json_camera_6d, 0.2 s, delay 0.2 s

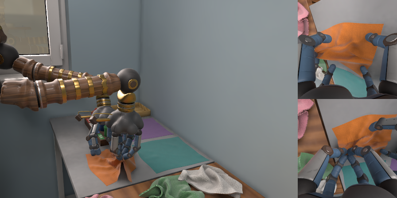R -98 203 938, -11 93 34, 44 -27 86, 8, tips 0 -14 177, 13 -1 176, -1 13 176, -14 0 176. L -163 207 1052, 15 97 -20, -89 22 41, 131, tips 0 79 178, 72 0 179, 0 -72 179, -80 -2 178. Base. Camera 1341, 3 -95 -30
{"right": {"position": [-0.098, 0.203, 0.938], "rotation": [-0.893, -0.242, 0.378, 0.436, -0.266, 0.860], "gripper": 0.008, "thumb": [0.000, -0.014, 0.177], "index": [0.013, -0.001, 0.176], "middle": [-0.001, 0.013, 0.176], "ring": [-0.014, 0.000, 0.176]}, "left": {"position": [-0.163, 0.207, 1.052], "rotation": [-0.438, -0.120, -0.891, -0.887, 0.220, 0.407], "gripper": 0.131, "thumb": [0.000, 0.079, 0.178], "index": [0.072, 0.000, 0.179], "middle": [0.000, -0.072, 0.179], "ring": [-0.080, -0.002, 0.178]}, "base": [0.000, 0.000, 0.000]}

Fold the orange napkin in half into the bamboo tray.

{"right": {"position": [-0.098, 0.203, 0.938], "rotation": [-0.893, -0.242, 0.378, 0.436, -0.266, 0.860], "gripper": 0.005, "thumb": [0.000, -0.014, 0.177], "index": [0.012, 0.000, 0.175], "middle": [0.000, 0.012, 0.176], "ring": [-0.012, 0.000, 0.175]}, "left": {"position": [-0.166, 0.212, 1.052], "rotation": [-0.438, -0.129, -0.890, -0.886, 0.230, 0.403], "gripper": 0.130, "thumb": [0.000, 0.076, 0.179], "index": [0.076, 0.000, 0.179], "middle": [0.000, -0.076, 0.178], "ring": [-0.076, 0.000, 0.179]}, "base": [0.000, 0.000, 0.000]}
